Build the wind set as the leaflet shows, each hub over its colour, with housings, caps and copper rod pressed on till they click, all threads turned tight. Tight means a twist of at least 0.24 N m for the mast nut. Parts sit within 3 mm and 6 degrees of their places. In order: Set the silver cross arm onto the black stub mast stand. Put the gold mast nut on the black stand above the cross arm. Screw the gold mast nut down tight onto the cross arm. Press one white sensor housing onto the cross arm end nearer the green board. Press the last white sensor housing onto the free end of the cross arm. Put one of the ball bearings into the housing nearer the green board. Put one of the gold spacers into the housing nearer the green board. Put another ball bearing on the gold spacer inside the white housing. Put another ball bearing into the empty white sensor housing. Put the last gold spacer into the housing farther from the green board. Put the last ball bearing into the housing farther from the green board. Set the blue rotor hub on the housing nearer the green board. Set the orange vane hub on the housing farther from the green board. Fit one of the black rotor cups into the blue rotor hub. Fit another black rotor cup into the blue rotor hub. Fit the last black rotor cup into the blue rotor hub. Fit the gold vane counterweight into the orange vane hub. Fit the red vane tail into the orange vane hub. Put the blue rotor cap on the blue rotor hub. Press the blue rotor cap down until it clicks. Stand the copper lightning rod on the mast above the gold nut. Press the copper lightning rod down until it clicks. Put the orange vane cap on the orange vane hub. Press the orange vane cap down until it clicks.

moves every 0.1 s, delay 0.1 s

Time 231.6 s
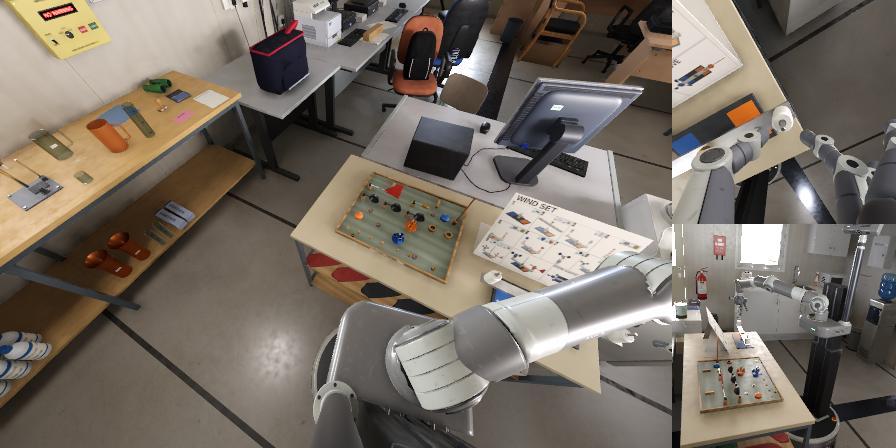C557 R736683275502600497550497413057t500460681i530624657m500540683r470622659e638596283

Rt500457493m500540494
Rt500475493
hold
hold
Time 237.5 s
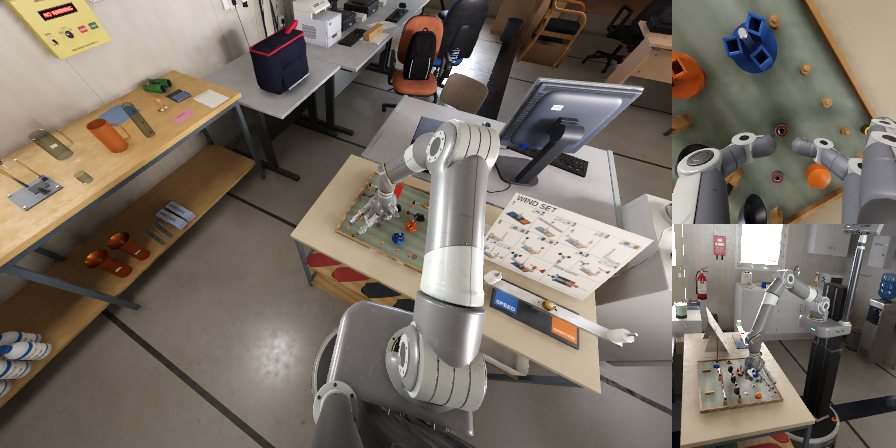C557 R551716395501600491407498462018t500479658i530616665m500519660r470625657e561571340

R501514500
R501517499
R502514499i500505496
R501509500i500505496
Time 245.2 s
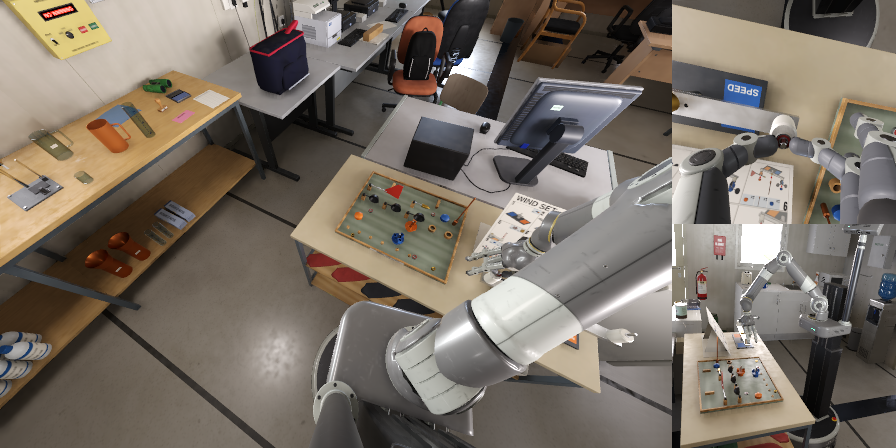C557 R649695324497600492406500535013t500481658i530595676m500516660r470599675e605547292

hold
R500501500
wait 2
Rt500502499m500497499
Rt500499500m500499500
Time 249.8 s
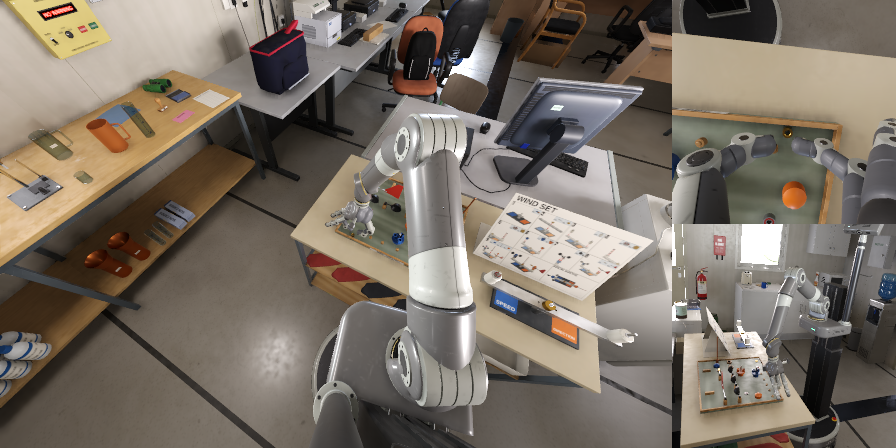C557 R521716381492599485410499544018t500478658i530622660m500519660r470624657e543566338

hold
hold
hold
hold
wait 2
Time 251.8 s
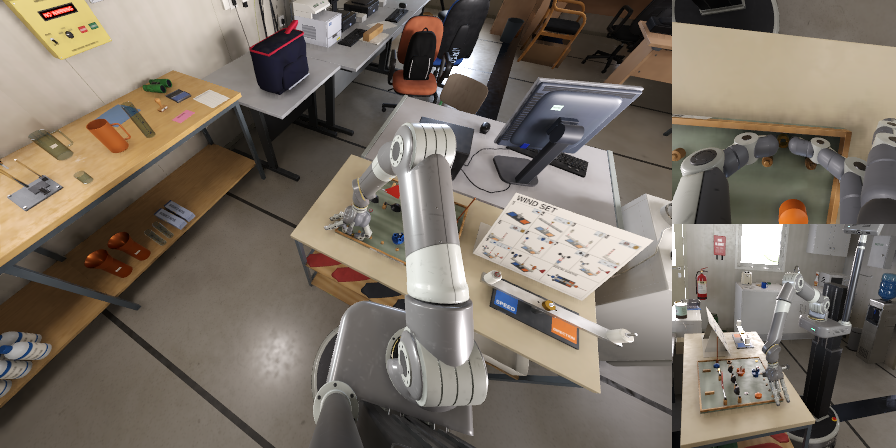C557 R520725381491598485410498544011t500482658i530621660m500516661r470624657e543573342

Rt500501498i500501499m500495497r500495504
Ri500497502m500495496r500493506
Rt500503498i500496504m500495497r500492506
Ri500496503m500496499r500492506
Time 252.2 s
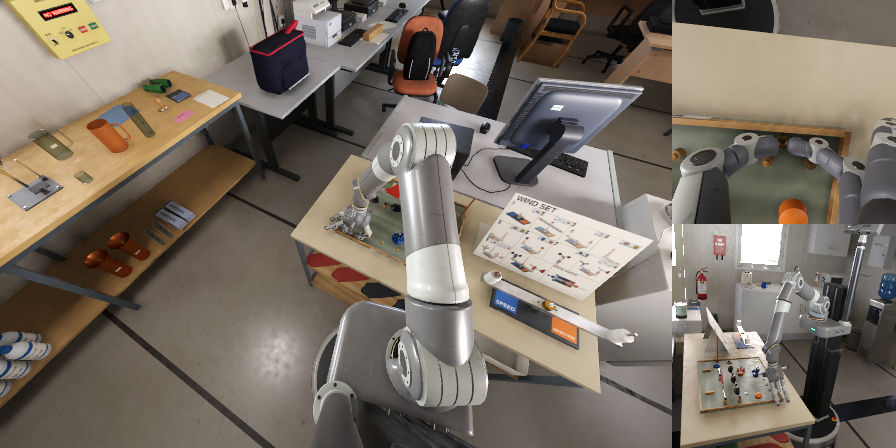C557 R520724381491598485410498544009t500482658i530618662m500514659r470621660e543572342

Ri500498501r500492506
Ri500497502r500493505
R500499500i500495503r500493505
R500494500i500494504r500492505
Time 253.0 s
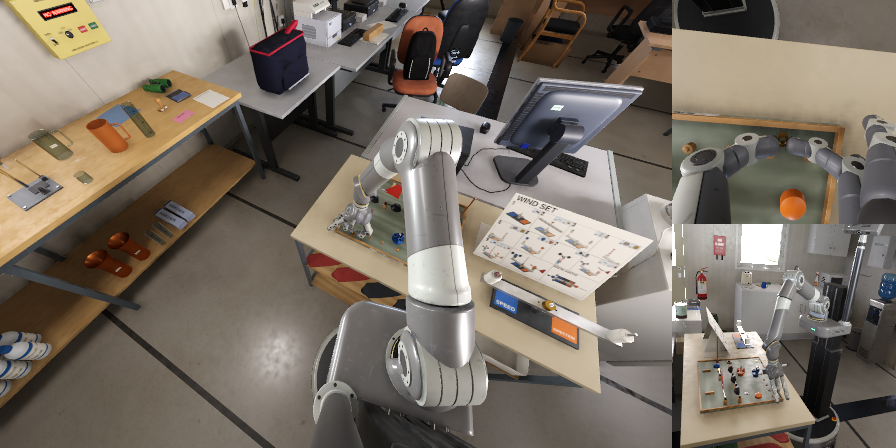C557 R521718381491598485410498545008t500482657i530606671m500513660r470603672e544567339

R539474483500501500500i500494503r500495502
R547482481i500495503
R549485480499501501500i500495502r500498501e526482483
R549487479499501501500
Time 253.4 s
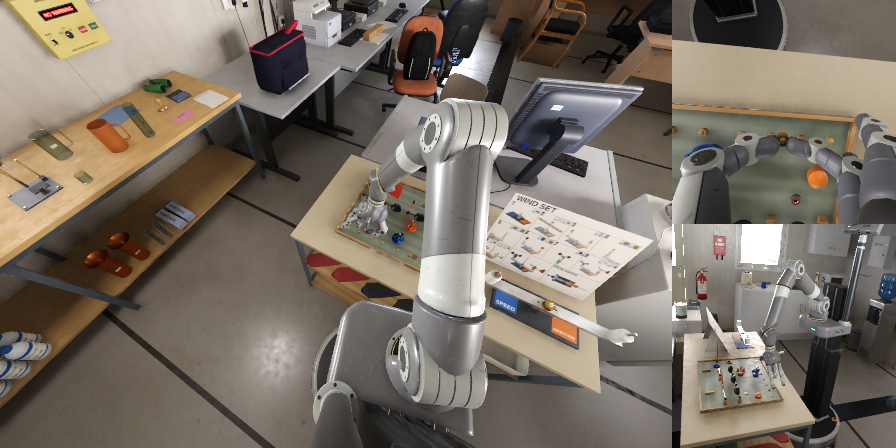C557 R536706375490599486411498545008t500482657i530599674m500513660r470596676e553555331

R548488479500501500500
R549488479500501500500i500498501
R549487479500501500500
R549487479500501500500
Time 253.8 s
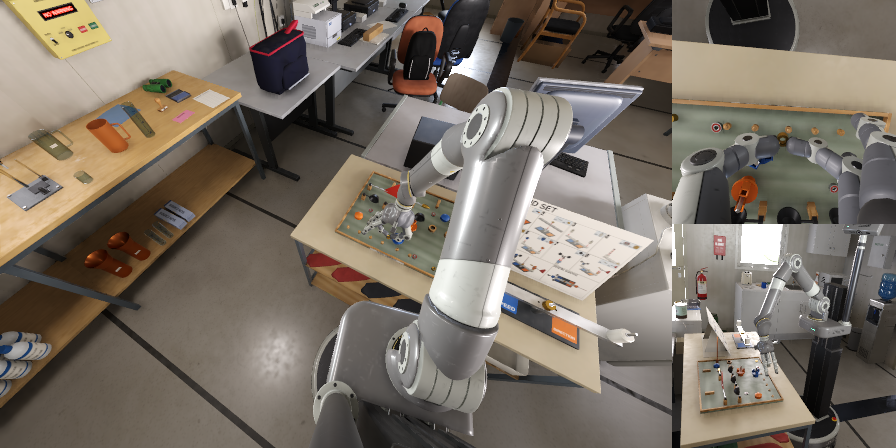C557 R558700365489599487412496546008t500482657i530595676m500513660r470595676e565548323

R549487480499501500500
R550488480499501501500
R549488480500501501500
R549487479500501500500
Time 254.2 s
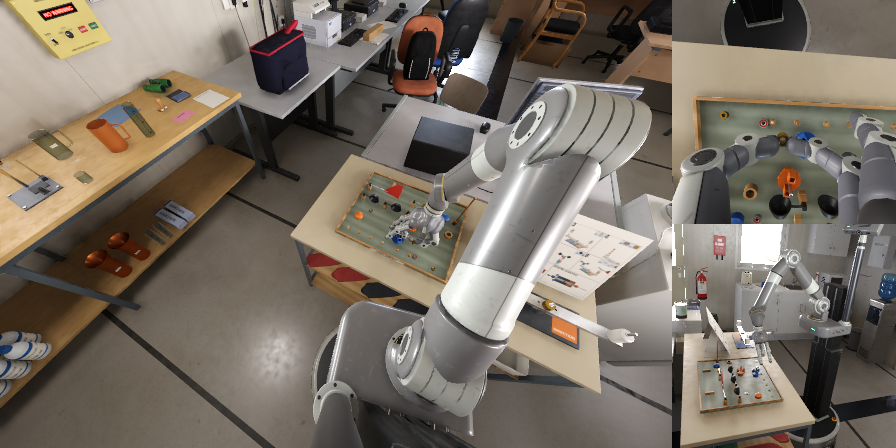C557 R580694356488598487412495548008t500482657i530594677m500513660r470595676e576543313

R549487479500501500500
R549487480500501500500
R549488480
R549488480500501500500
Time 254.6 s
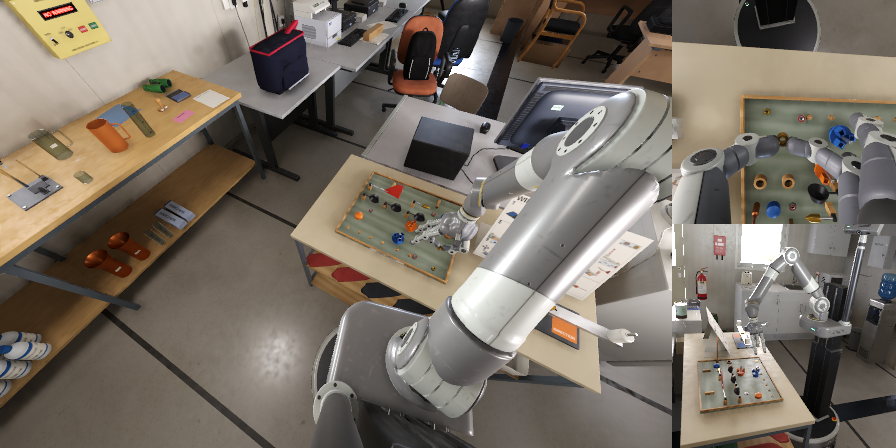C557 R601689347487598488413494549008t500482657i530594677m500513660r470595676e585540304

R549487479
R549487479500501500500
R548488479500502501500
R549490479
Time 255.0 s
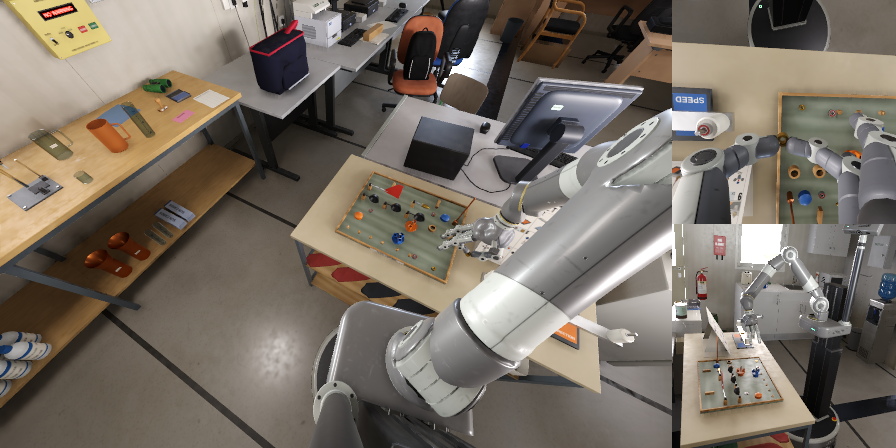C557 R623683338486598489414494550008t500482657i530594677m500513660r470595676e592540296

R549494480e517507493
R542507483500501500500e519513499
R533518486
R521519491
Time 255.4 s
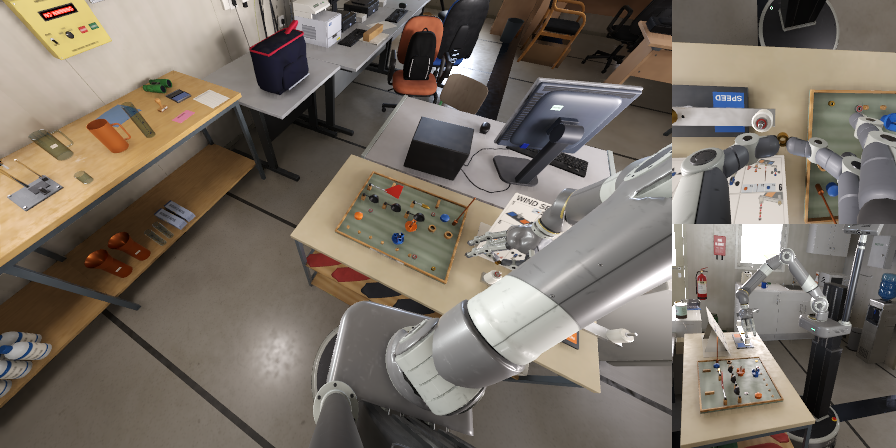C557 R644682330485598489415492552008t500482657i530594677m500513660r470595676e601544293

R511514495
R504507498
R500502500
hold
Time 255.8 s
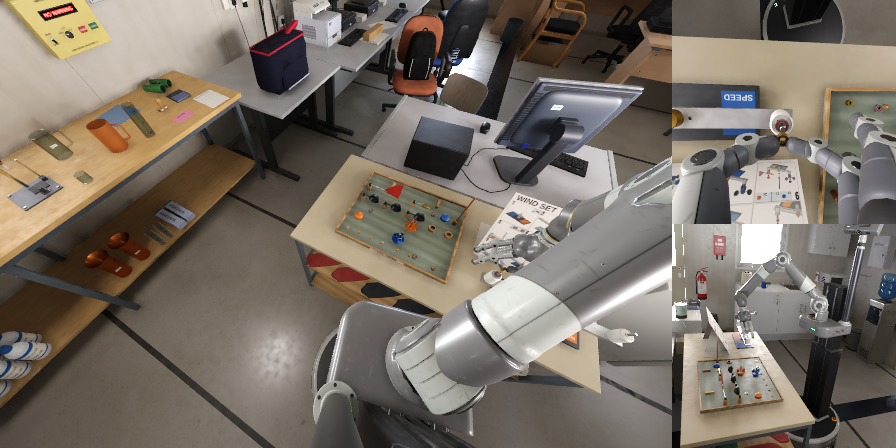C557 R650688327485598489415492552008t500482657i530594677m500513660r470595676e606549293

hold
hold
hold
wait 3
R499500499501500499500
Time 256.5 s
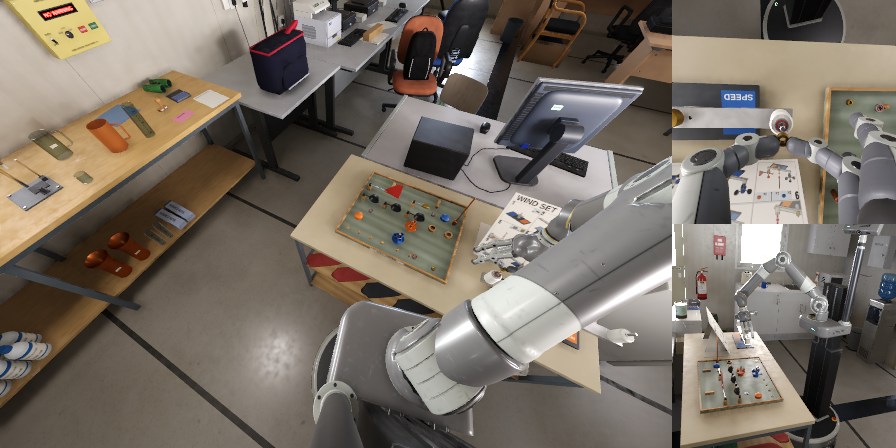C557 R650688327485598489415493552008t500482657i530594677m500513660r470595676e606548293

R498501497502500498500
R497501495502500497500
R496501495502500496500
R497501496502500496500
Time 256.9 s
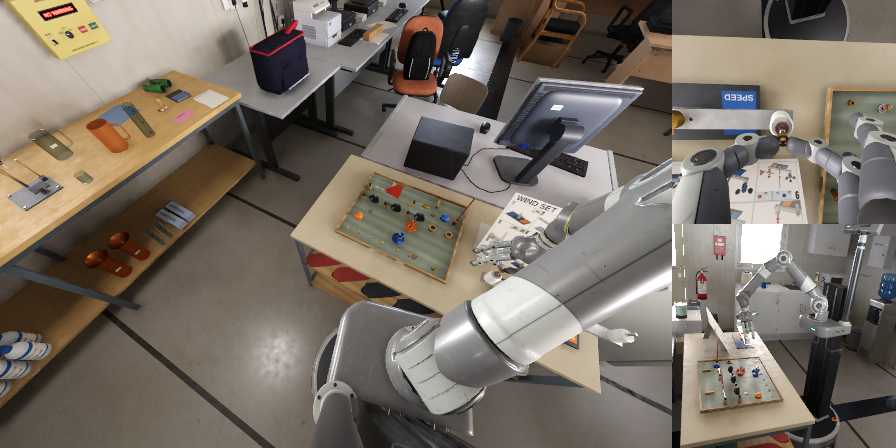C557 R649688326488599492415494552008t500482657i530594677m500513660r470595676e605547292

R498502498
R499504499
R500505500
R500504500
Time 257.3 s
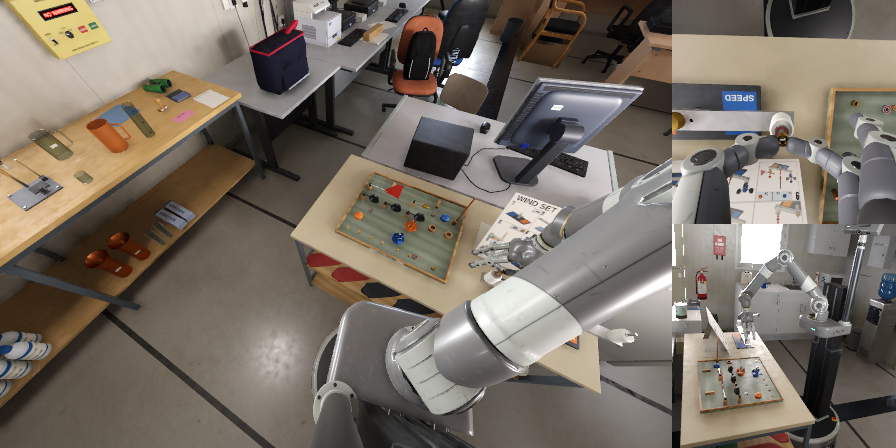C557 R648690325491599493414496552008t500482657i530594677m500513660r470595676e603545291

R500504500
R500505500
R500506500
R500506500
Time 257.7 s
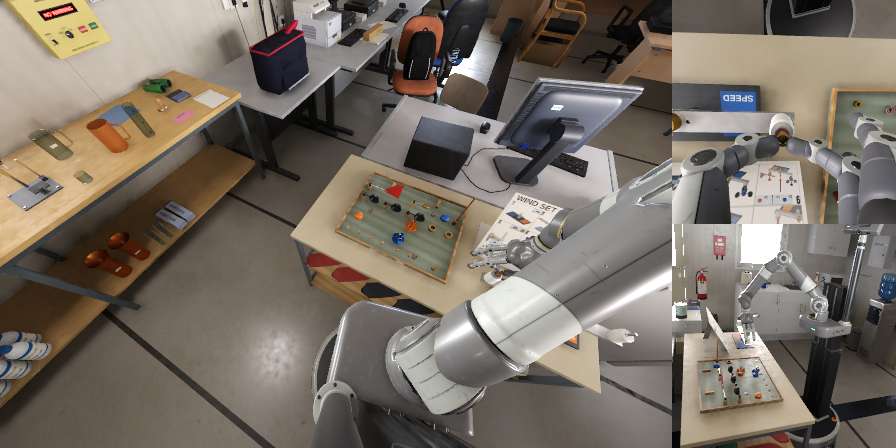C557 R648692325491599493414496552008t500482657i530594677m500513660r470595676e605546292

R500505500
R500504500
hold
R500501500
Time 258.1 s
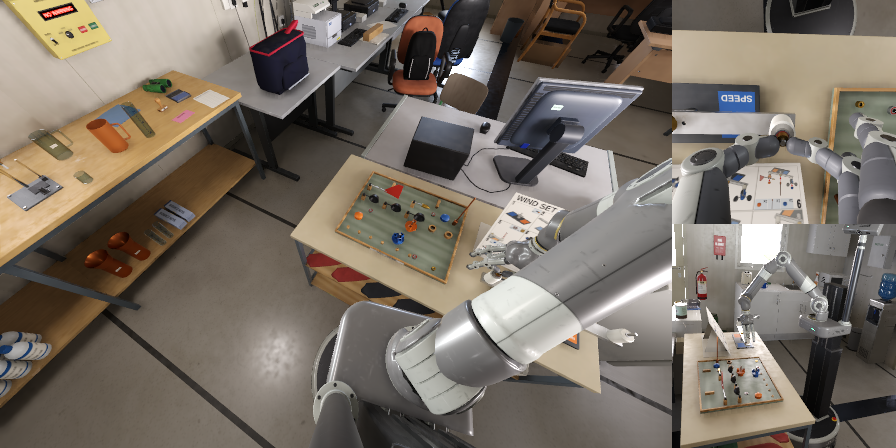C557 R649694325491599493414496552008t500482657i530594677m500513660r470595676e606548293

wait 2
Rt500502499m500496498
Rt500501500m500499500
Rt500499500m500501500
Rt500497500m500503500
Rt500496500m500504500
Ri500511494m500506500r500511494
Ri500517491r500517491
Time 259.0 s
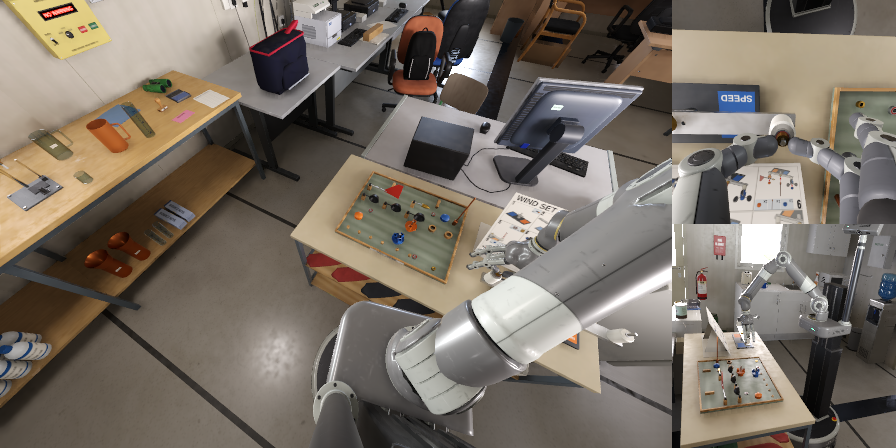C557 R649694325491599493414496552013t500480658i530594677m500516660r470595676e606548293

Ri500520488r500517490
Ri500516489m500501500r500516489
Ri500514489r500513490
Ri500510492r500510492
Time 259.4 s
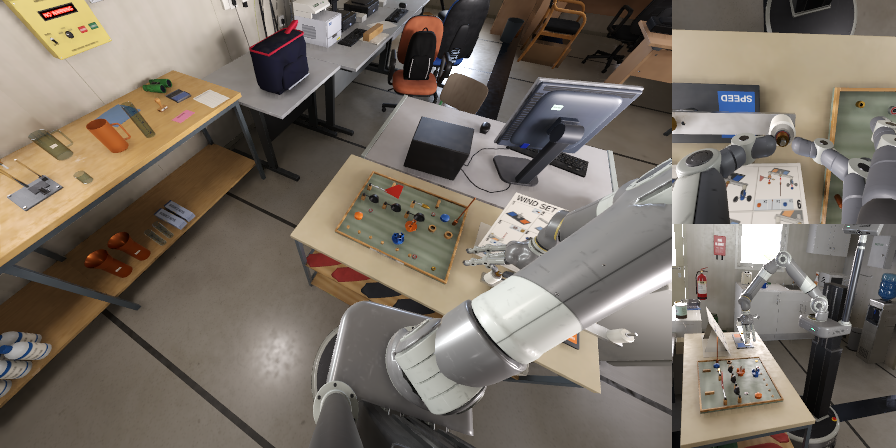C557 R649694325491599493414496552018t500478657i530616664m500519660r470616664e606548293

Rr500506495
R500498500i500503498r500503497
R500493500i500502499
R498485501500501500500r500501499
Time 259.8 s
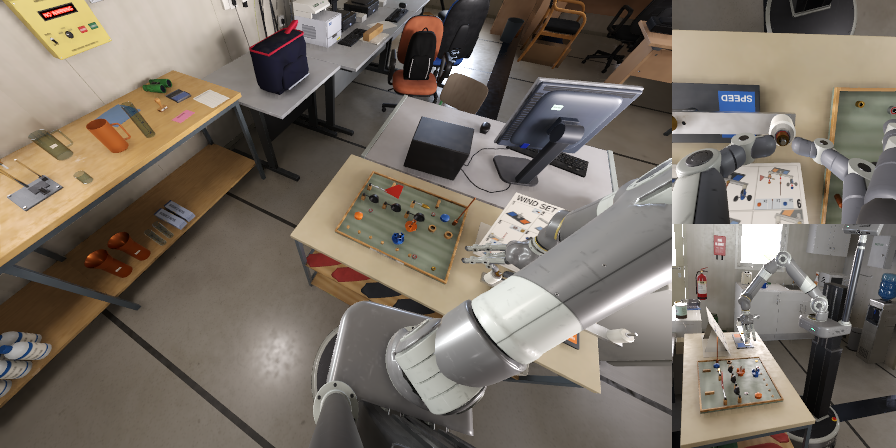C557 R649693325491599493414496552018t500478657i530624657m500519660r470624658e606548293

R493474505500506499500
R486469512499512499500
R477476520498520498500
R469489527498526498500
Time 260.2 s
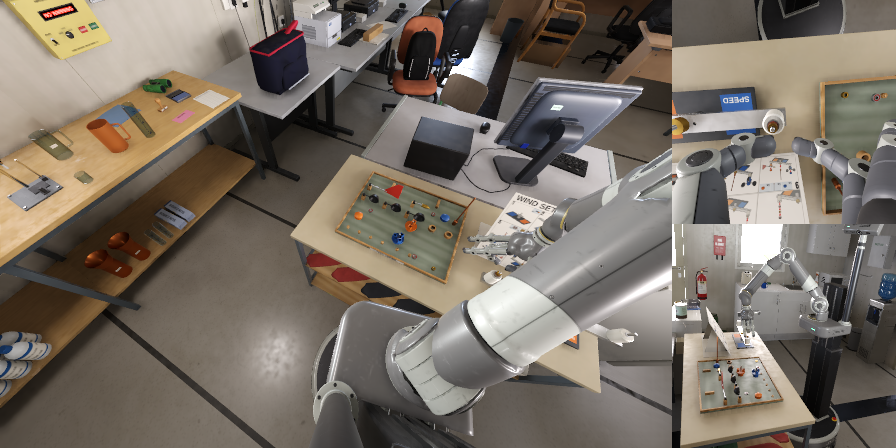C557 R644682329492599494422498563018t500478657i530624657m500519660r470625657e599542291

R466500530498529498500
R466506530498530497500
R466509530498530497500
R465509530499530497500
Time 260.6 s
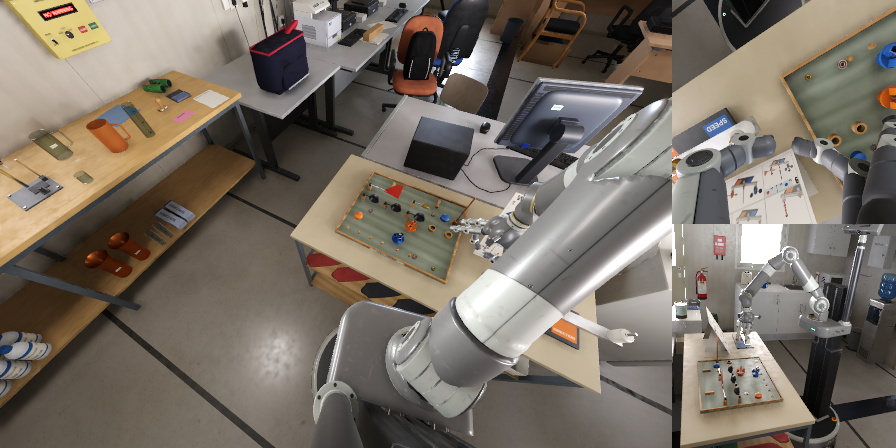C557 R629683341493600494457503590018t500478657i530624658m500519660r470624657e589539299

R465509530499530498500
R466509530499530498500
R466509530499530497500
R465509530499530497500
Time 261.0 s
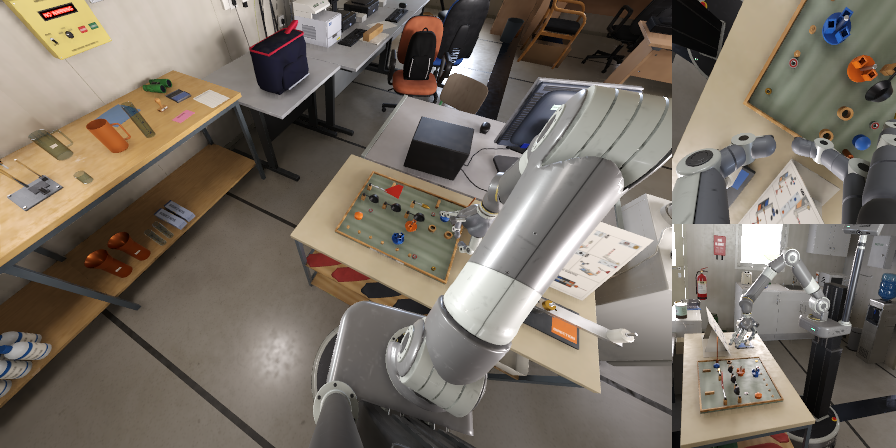C557 R614687355495600495503506600018t500478657i530624658m500519660r470624657e579541309

R466509530500530498500
R466509530500530498500
R466509529500530498500
R465508530500530498500e465512521
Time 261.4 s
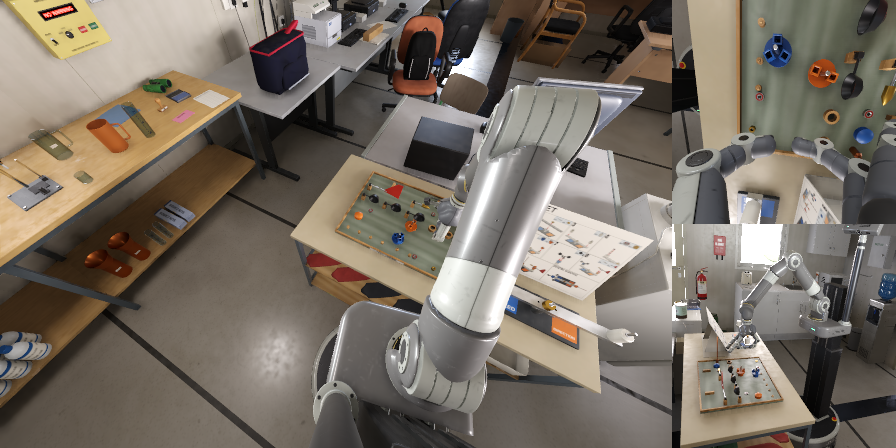C557 R599691368496600495547506588018t500478657i530624658m500519660r470624657e566545319

R466508530500530498500e464514520
R466509530500530498500e466515518
R466510529500530498500e467516516
R465509530500530498500e466517514
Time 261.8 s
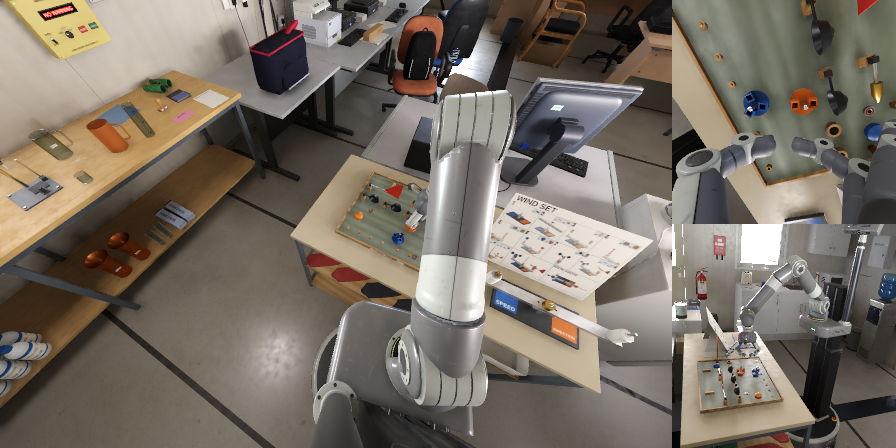C557 R584695381497600496582504557018t500478657i530624658m500519660r470624657e551551328

R465509530500530498500
R466509530501530498500
R466509530501530498500
R466508530501530498500
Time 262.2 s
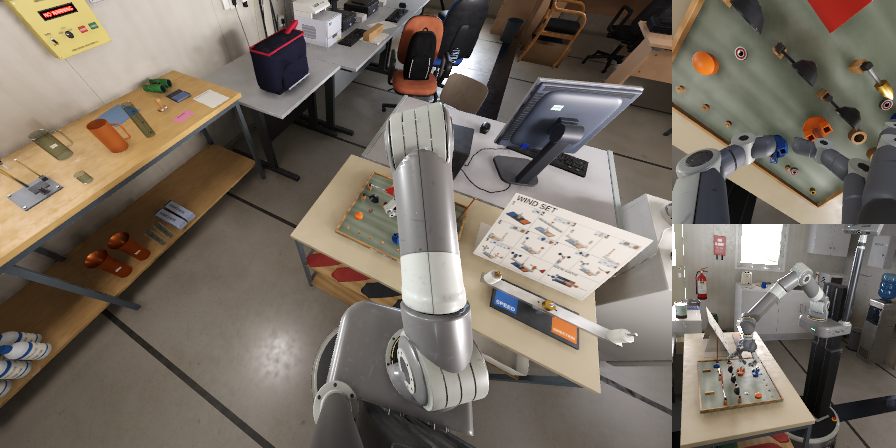C557 R569699395499600497599502513018t500478657i530624658m500519660r470624657e536560334

R466509529501530498500
R466510529501530498500
R467512529501530498500
R469517527502527499500
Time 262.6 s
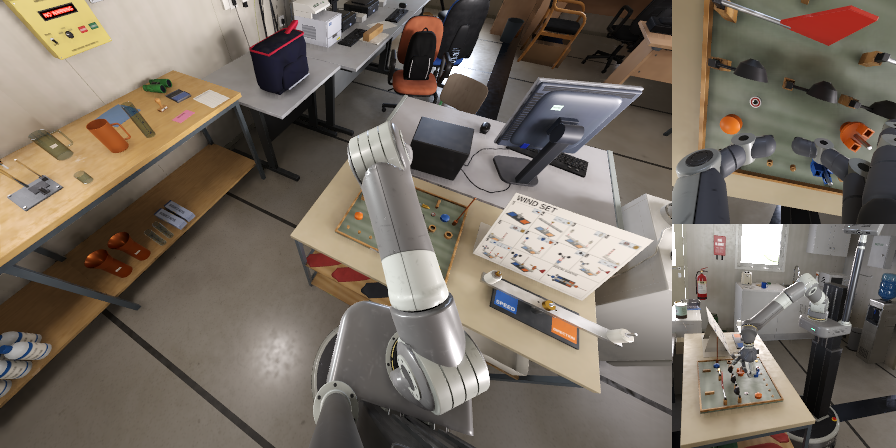C557 R553703408501600498594499467018t500478657i530624658m500519660r470624657e521572338

R477526520502520499500
R486530513501513500500
R495524506501506500500
R500514501
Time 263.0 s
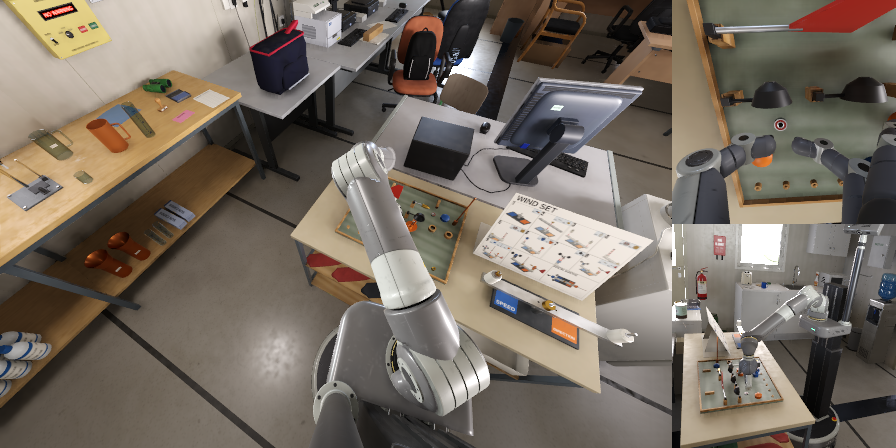C557 R544714415501600498582498443018t500478657i530624658m500519660r470624657e514587341

R501506499
hold
hold
R500499500
hold
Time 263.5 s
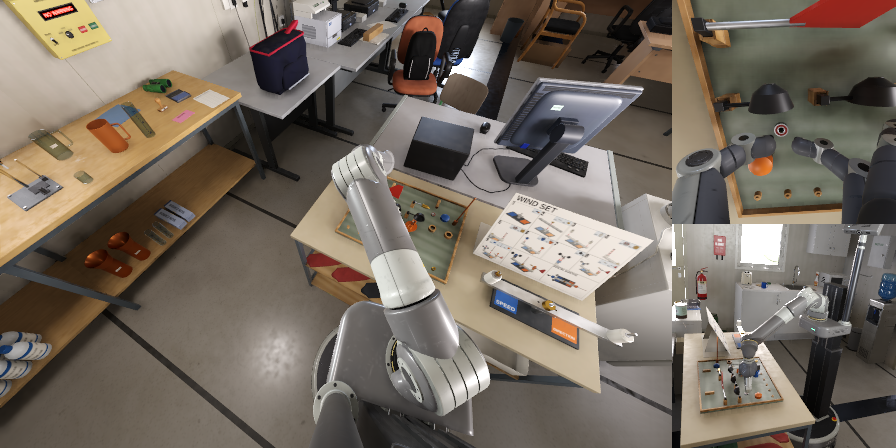C557 R544717415502600499582498443018t500478657i530624658m500519660r470624657e514589342

hold
hold
R500503501
R499508501
R499513501
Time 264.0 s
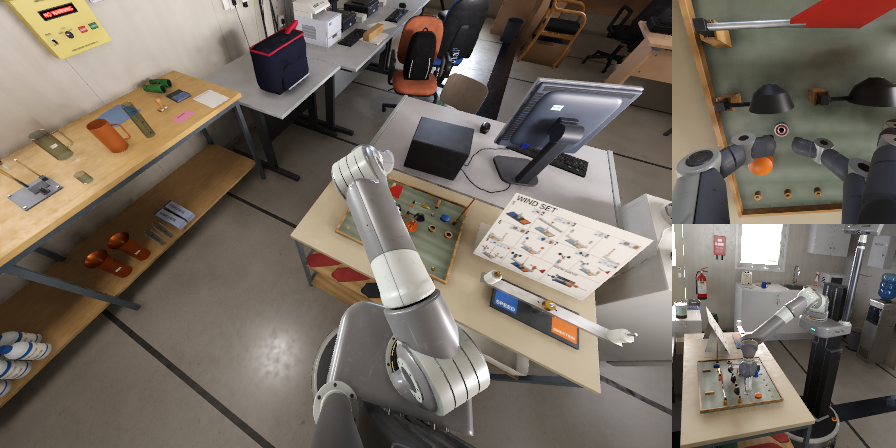C557 R544717416502600499582498443018t500478657i530624658m500519660r470624657e514590342

R499516501
R500514500
R500509500
R500505500
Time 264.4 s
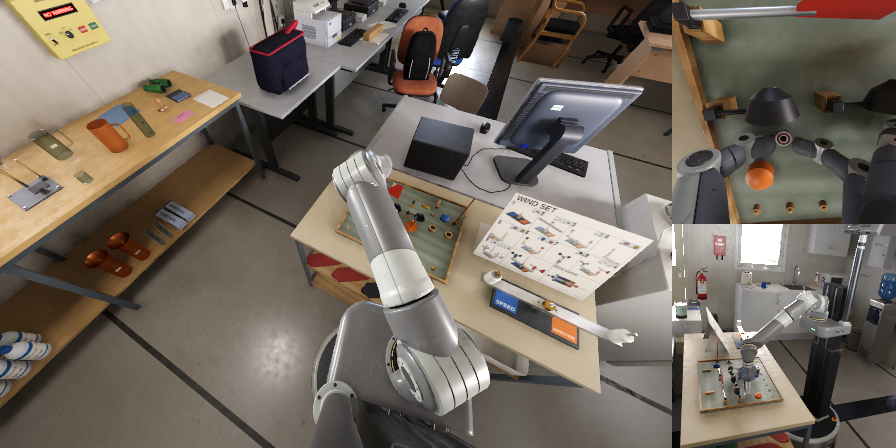C557 R544723416502600499582498443018t500478657i530624658m500519660r470624657e515594344

hold
hold
hold
Rt500505500m500495500
hold
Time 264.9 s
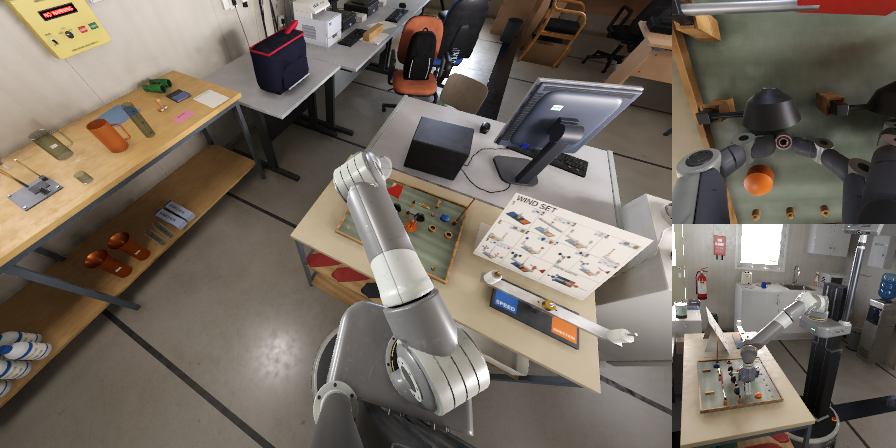C557 R544725416502600499582498443018t500478657i530624658m500519660r470624657e515595344

Rm500495500
Rt500500499m500498499
Rt500501498i500498501m500495497r500496503
Rt500502498i500493506m500494496r500493506
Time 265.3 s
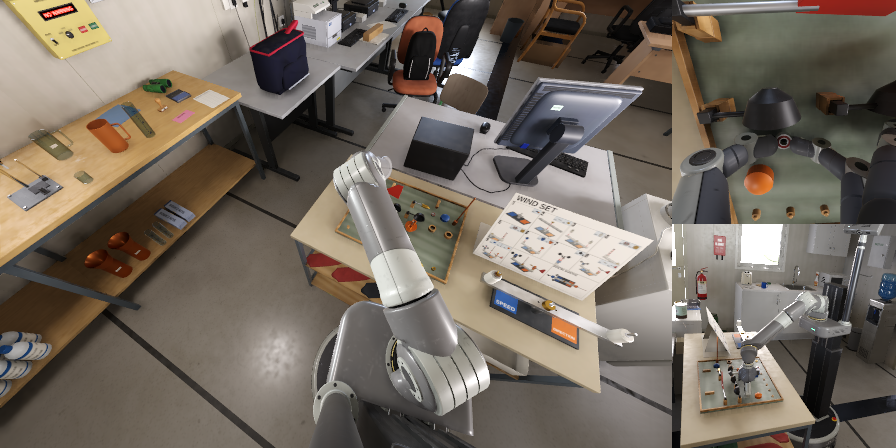C557 R544724416502600499582498443013t500480658i530624658m500517661r470624657e515595344

Rt500503498i500490508r500492506
Ri500492506r500492506
Ri500494504m500495498r500492506
Rt500504498i500497502r500492505
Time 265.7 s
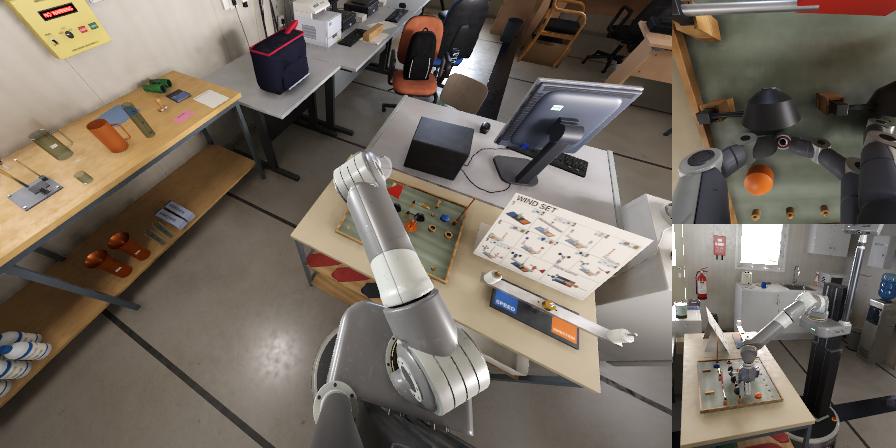C557 R544725416502600499582498443013t500480658i530612668m500516660r470615664e515595344

Ri500498502r500492505
R499497500r500492505
R499492500r500493504
R500480500i500499501r500493504
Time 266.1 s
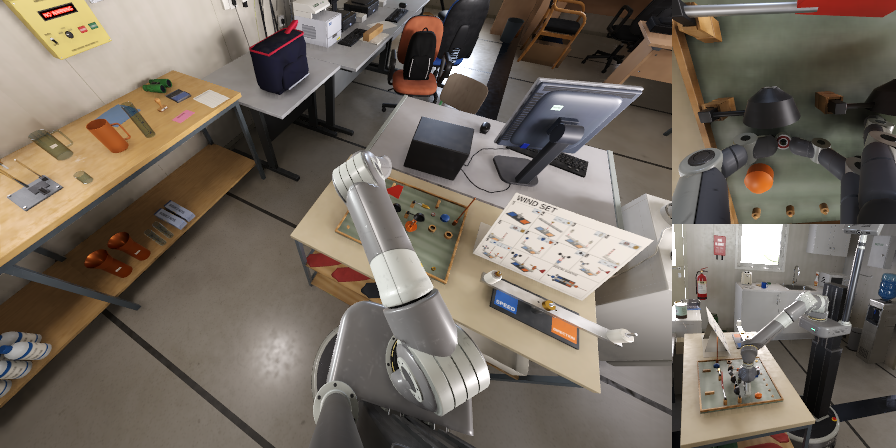C557 R544723416502600499582498443013t500480658i530609670m500516660r470606670e514595344

R501467499i500498501r500493504
R502456499
R505451496i500499500r500494503
R513455488
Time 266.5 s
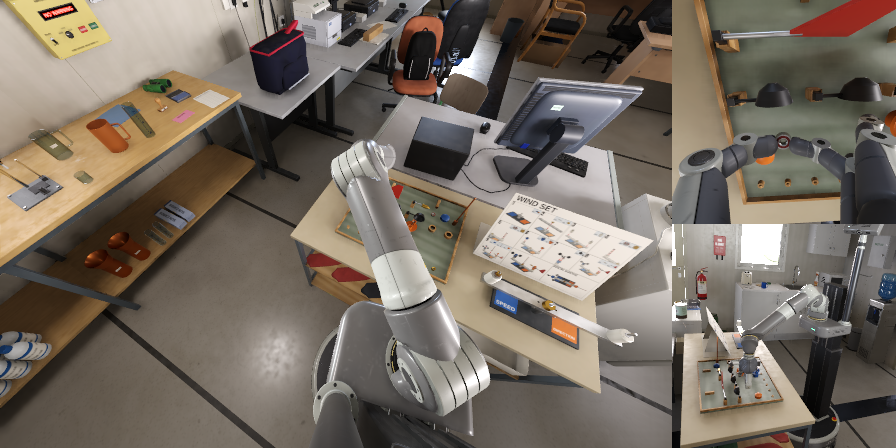C557 R544708416502600500582499443013t500480658i530603674m500516660r470599674e514585341

R524466477
R534478469499499500500
R539487466
R540493465499499499500e512480492
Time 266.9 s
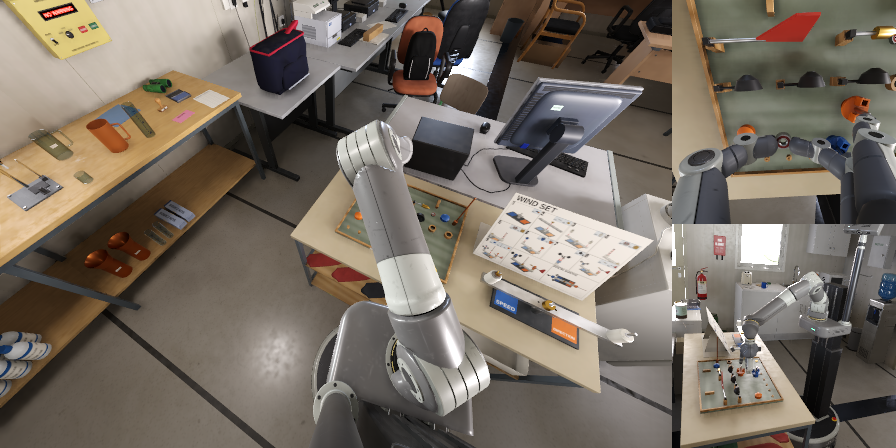C557 R556695405502600500583498444013t500480658i530601674m500516660r470596676e516570335

R539494464
R539494464
R540493464499499499500
R540493464
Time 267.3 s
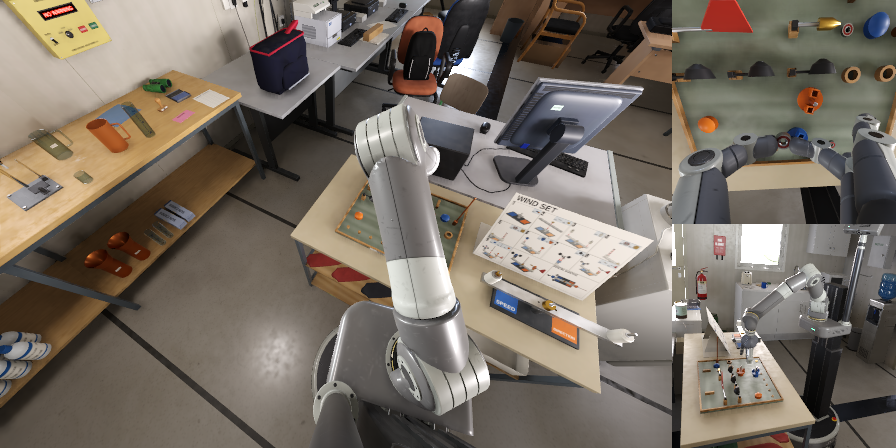C557 R574692389502600499583498444013t500480658i530601674m500516660r470596676e524560331

R539493464499499499500
R539493464
R540493464
R540494464498499499500
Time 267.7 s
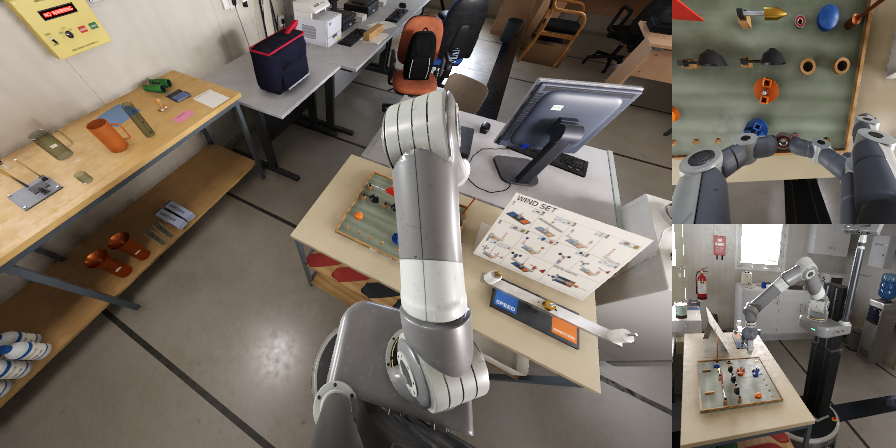C557 R591689373503600499584497446013t500480658i530601674m500516660r470596676e533552328

R539494464
R538493464
R539493464499499499500
R540493464
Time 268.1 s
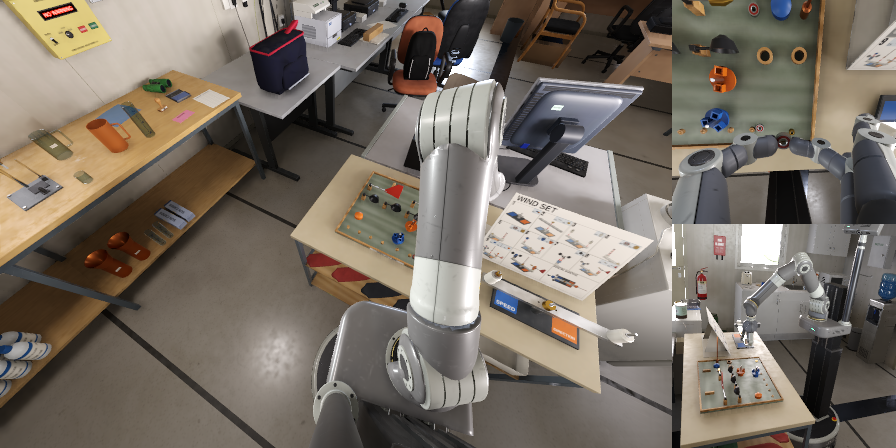C557 R609686357504600498584495447013t500480658i530601674m500516660r470596676e544547324

R540493464
R539494464
R539494464499499499500
R539494464
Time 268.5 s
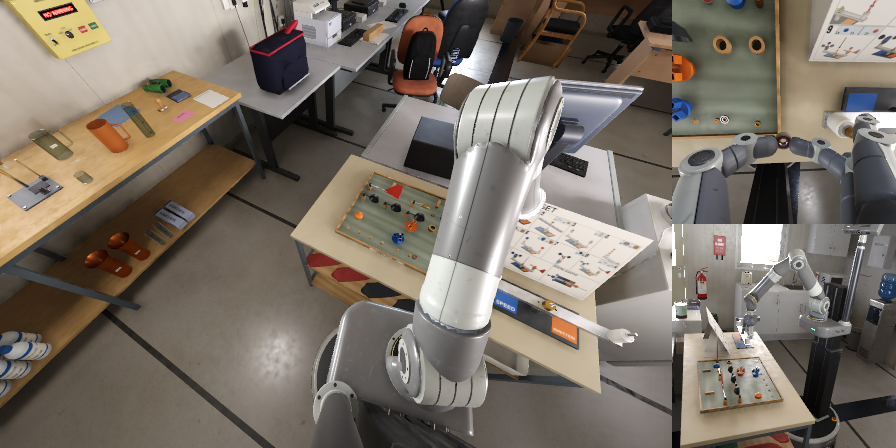C557 R626683341505600497585494448013t500480658i530601674m500516660r470596676e556544320

R539495464
R536502467500499499500
R531514473
R522519481499500499500
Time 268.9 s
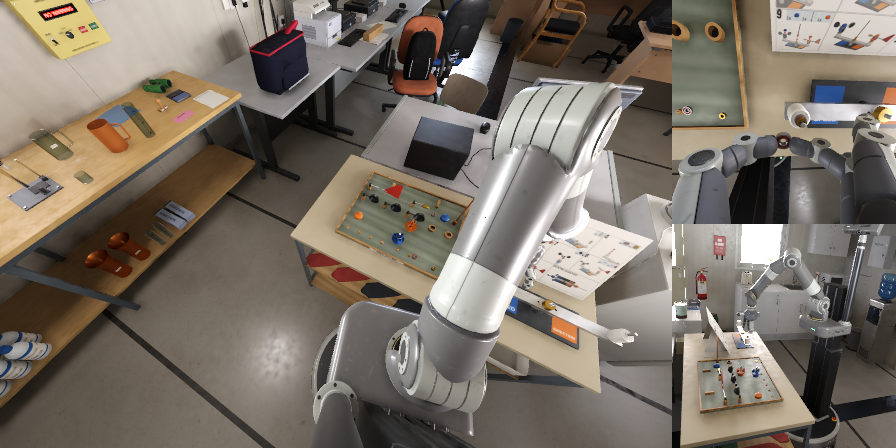C557 R643683326506600497586493449013t500480658i530601674m500516660r470596676e569543316

R512516489
R505509495
hold
R500500500
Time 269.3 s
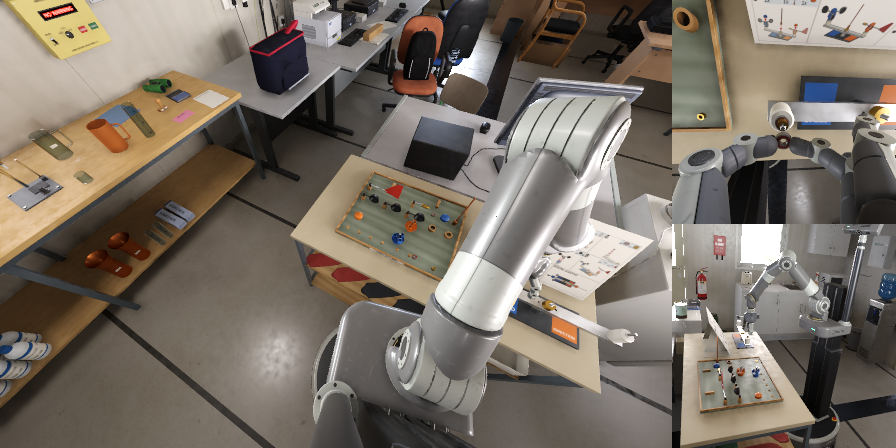C557 R648689322506600496586493449013t500480658i530601674m500516660r470596676e577547317

R500500500
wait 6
R501500501
R502500503501500501500
R503500505502500502500
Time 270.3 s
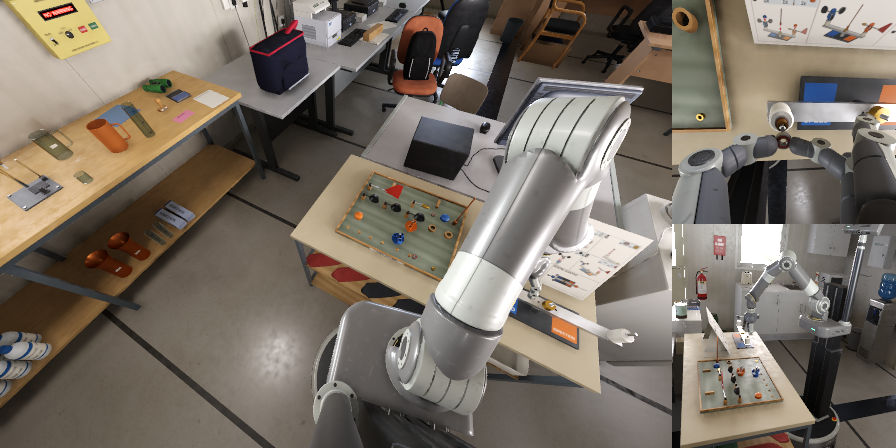C557 R648689322507600496586492449013t500480658i530601674m500516660r470596676e577547317

R503500505502499502500
R502500504501499503500
R502500504501500502500
R502502502
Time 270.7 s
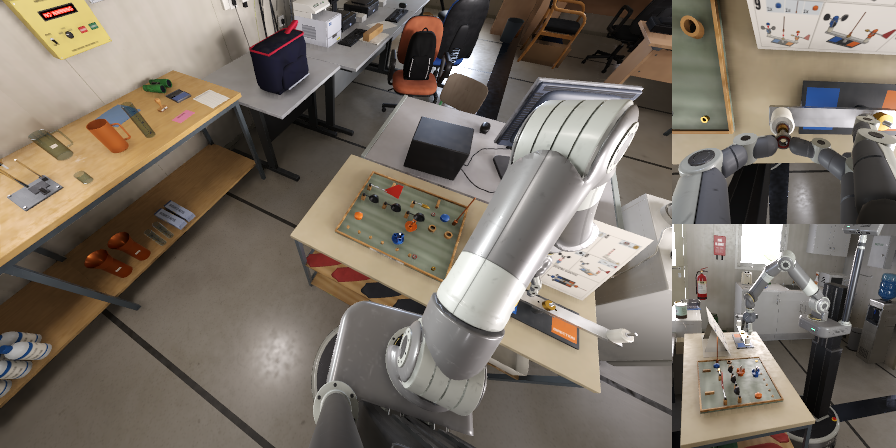C557 R649689324503600498586496450013t500480658i530601674m500516660r470596676e579548317

R500504500
R500504500
R500504500
R500505500
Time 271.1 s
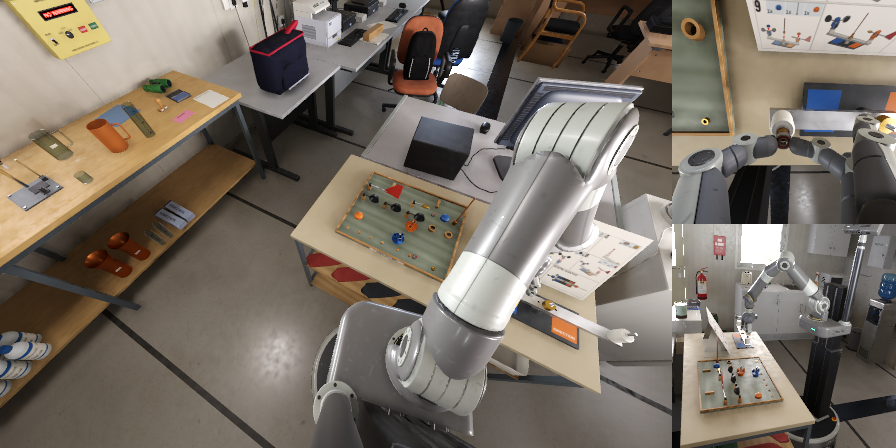C557 R649690325503600499586497449013t500480658i530601674m500516660r470596676e581549317

R500504500
R500503500
R500501500
hold
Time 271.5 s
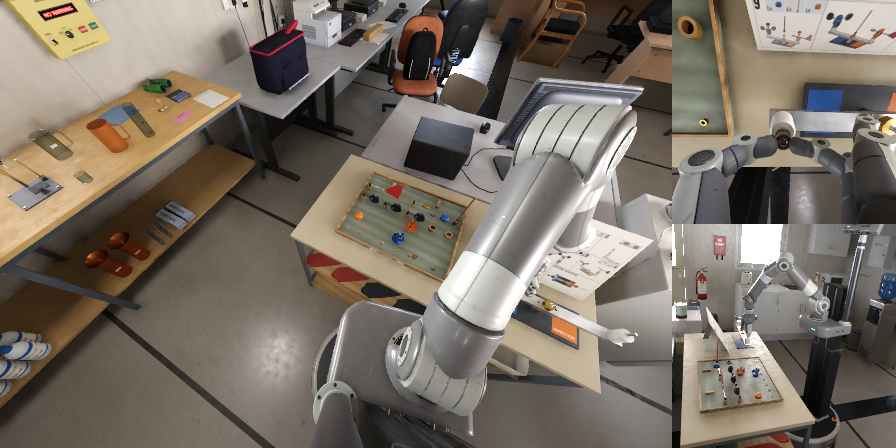C557 R649692325503600499586497449013t500480658i530601674m500516660r470596676e582550318

hold
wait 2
Ri500506497m500496498
Rt500501499i500502499m500498499
Rt500499500i500499500m500501500
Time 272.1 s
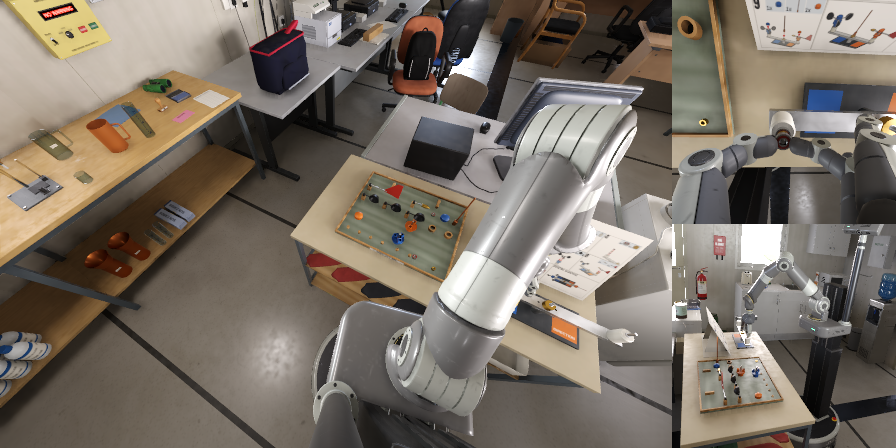C557 R649692325503600499586497449013t500480658i530604673m500516660r470596676e582550318

Rt500498500m500502500
Rt500497500i500498501m500503500
Ri500508495m500504500r500512494
Ri500516489r500517491
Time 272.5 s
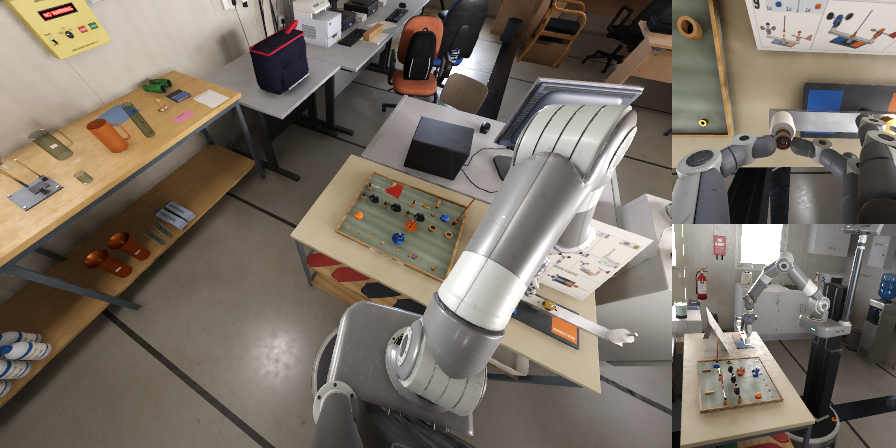C557 R649692325503600499586497449017t500478658i530602674m500518660r470596675e581550318

Ri500518487r500517490
Rr500516489
Ri500510492r500513490
Rr500510492
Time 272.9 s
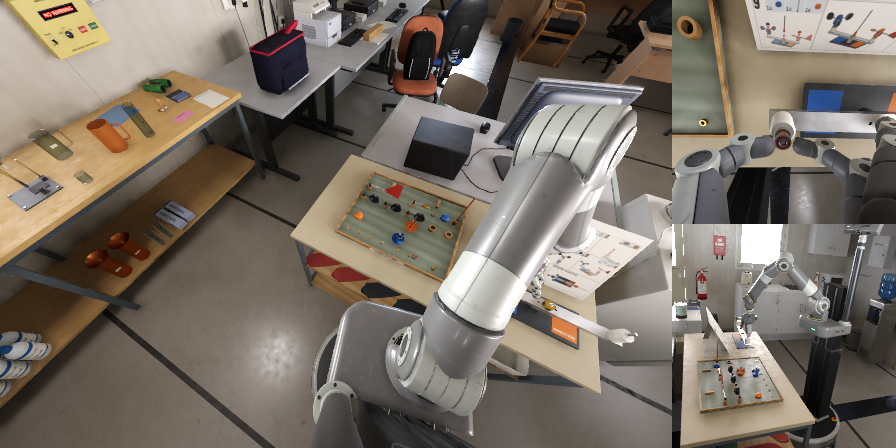C557 R649692325503600499586497449020t500477657i530619662m500521660r470617663e582550318

hold
hold
Rt500501500m500498499
Rt500503499i500498502m500495498r500496503
Rt500501500i500501499m500499500r500501500
